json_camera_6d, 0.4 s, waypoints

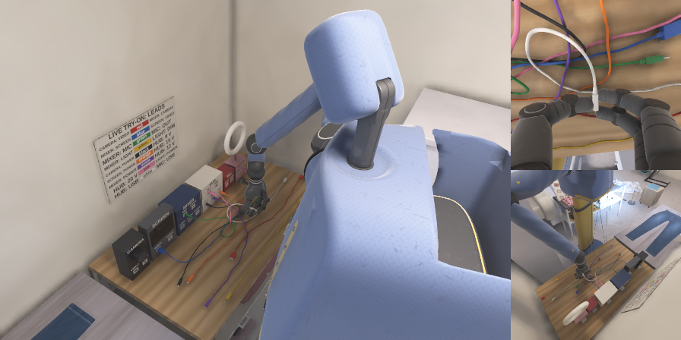R -2 192 1710, -2 80 60, 69 -42 58, 2, tips 0 -14 157, 15 11 159, -15 10 159. Base. Camera 1234, 4 -79 -61
{"arm": {"position": [-0.002, 0.192, 1.710], "rotation": [-0.721, -0.425, 0.548, 0.693, -0.422, 0.585], "gripper": 0.002, "thumb": [0.000, -0.014, 0.157], "index": [0.015, 0.011, 0.159], "middle": [-0.015, 0.010, 0.159]}, "base": [0.000, 0.000, 0.000]}

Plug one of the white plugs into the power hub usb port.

{"arm": {"position": [-0.002, 0.186, 1.707], "rotation": [-0.475, -0.505, 0.720, 0.880, -0.280, 0.384], "gripper": 0.000, "thumb": [0.000, 0.006, 0.143], "index": [0.015, -0.007, 0.149], "middle": [-0.015, -0.008, 0.148]}, "base": [0.000, 0.000, 0.000]}
